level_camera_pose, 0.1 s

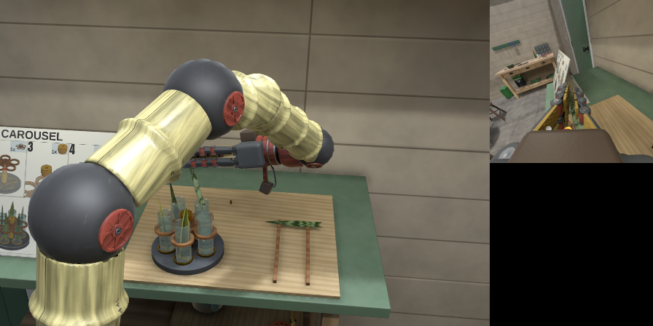R -113 564 1033, -93 23 27, 33 22 92, 7. Camera 1665, 0 49 87, 100 -1 0
R472641508407523527533522592007

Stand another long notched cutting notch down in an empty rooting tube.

R476646507404507528529523593000
